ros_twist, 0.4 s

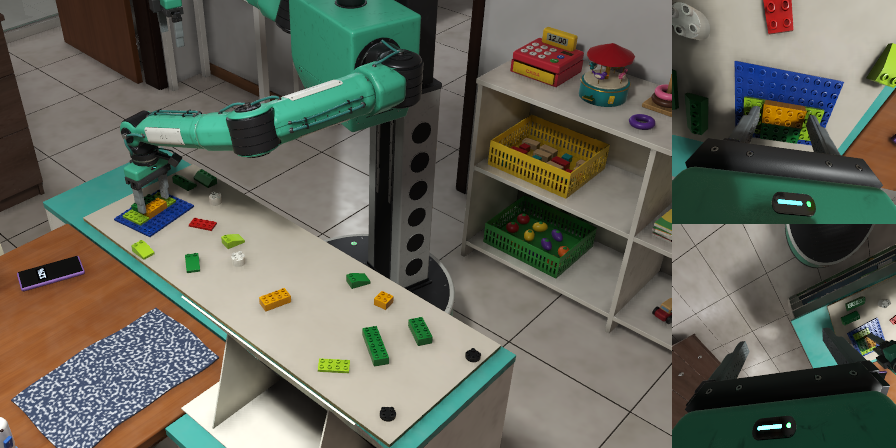R 404 -374 324, -1 0 -100, 0 100 0, 110. L 625 -31 51, -1 1 -100, 91 41 0, 70. Base. Camera 1081 1679 1224, -40 -70 -59, -86 51 -1

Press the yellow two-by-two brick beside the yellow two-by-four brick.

right_twist: {linear: {x: 0.000, y: 0.000, z: 0.000}, angular: {x: 0.00, y: 0.00, z: 0.00}}
right_gripper: {position: 0.110}
left_twist: {linear: {x: -0.094, y: 0.174, z: 0.030}, angular: {x: 0.00, y: 0.00, z: 0.00}}
left_gripper: {position: 0.045}
cmd_vel: {linear: {x: 0.000, y: 0.000}, angular: {z: 0.000}}
